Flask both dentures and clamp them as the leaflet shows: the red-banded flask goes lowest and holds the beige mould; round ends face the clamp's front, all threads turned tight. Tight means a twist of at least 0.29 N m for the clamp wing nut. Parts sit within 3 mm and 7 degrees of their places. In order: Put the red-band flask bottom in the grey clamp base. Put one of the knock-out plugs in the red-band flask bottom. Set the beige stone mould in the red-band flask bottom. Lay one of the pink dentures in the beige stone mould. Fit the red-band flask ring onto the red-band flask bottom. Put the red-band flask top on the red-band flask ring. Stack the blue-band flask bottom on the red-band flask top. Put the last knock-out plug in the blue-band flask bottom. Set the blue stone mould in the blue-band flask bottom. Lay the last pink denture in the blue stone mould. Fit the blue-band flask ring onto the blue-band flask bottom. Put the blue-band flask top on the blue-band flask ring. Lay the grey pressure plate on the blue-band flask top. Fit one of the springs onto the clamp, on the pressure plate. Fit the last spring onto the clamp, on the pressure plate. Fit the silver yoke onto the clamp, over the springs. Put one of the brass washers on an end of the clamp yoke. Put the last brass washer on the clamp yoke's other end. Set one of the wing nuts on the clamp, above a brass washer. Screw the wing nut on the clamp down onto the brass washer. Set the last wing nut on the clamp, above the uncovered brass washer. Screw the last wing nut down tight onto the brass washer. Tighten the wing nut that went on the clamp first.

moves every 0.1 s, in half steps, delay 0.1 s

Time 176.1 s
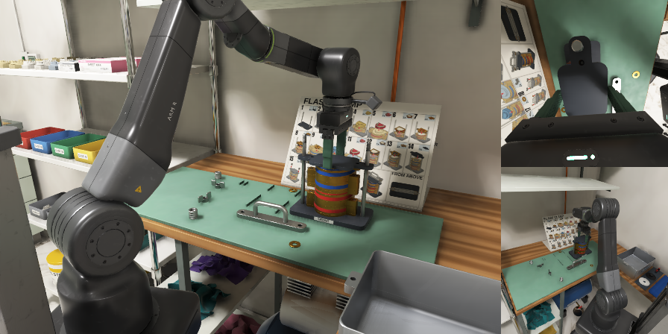C519 R551574468500600500450500413095e479480422

hold
R494488498
R494470498
R490462494500500500460
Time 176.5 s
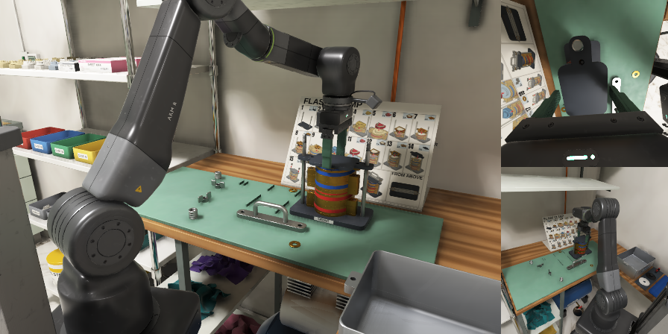C519 R551573468500600500450500413095e479480422

R480466485500500500460
R459476474500500500466
R433490464
R410502456
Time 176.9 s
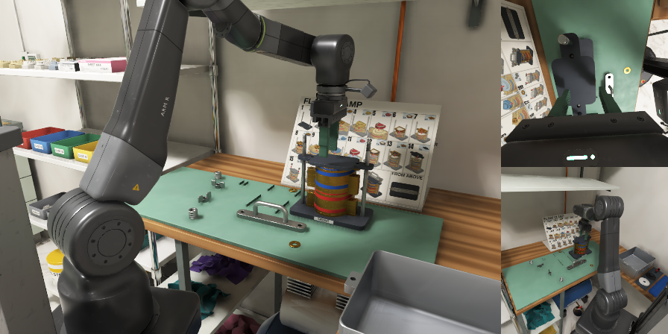C519 R545567464500600500450500413055e474476417

R394510459
R386514466
R384518476
R384520487
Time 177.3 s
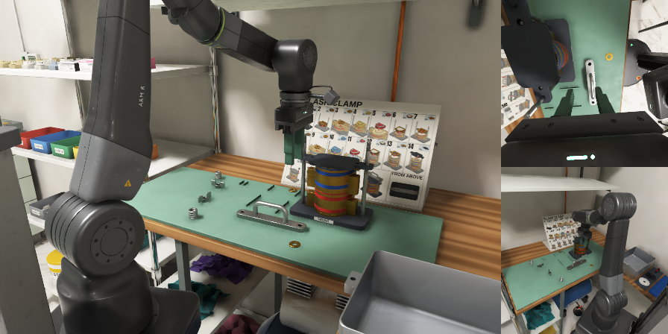C519 R522570456500600500450500413040e459469407

R383524495
R384528504
R385532511
R388534519
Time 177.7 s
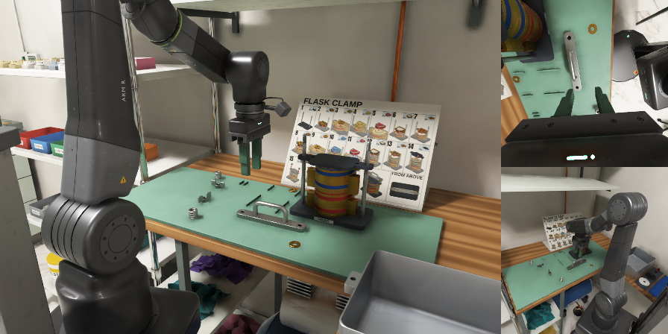C519 R497576455500600499450500413040e447465398

R390534526
R393534529
R399536534
R415544532
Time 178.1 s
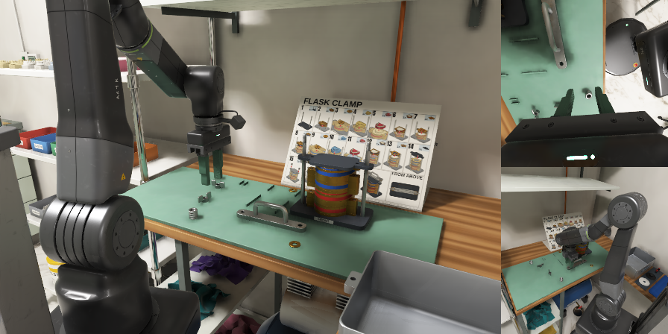C519 R473583461501600499450500413040e442465397

R440556525
R465558516
R484550508
R495532502502502501500
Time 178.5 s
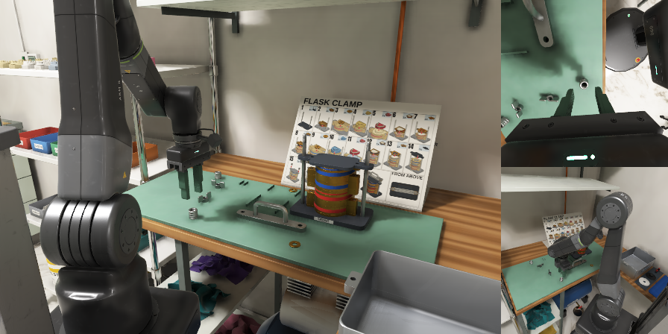C519 R462595465500600499450499413040e440467407

R500514500
R501502498
hold
hold
hold
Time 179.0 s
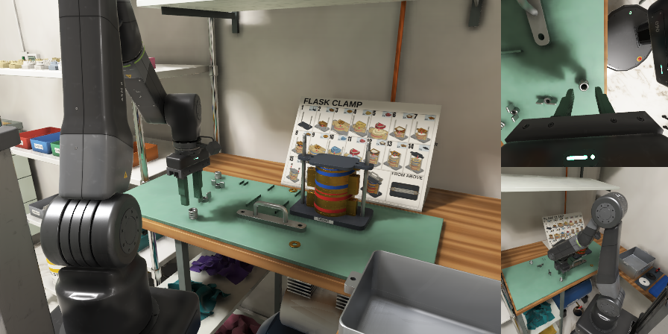C519 R461598465500600500449500414040e440468411

hold
R502500501
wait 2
R501500498
hold
R501502498
R498512499
